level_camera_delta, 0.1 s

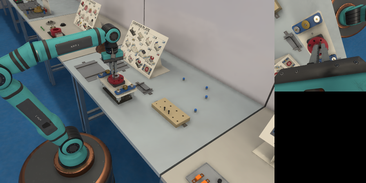R -137 663 1090, 1 100 0, -92 0 -39, 9. Base. Camera 1700, 0 59 80, 100 1 0

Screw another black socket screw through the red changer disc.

R498502501500498501499 B500500500
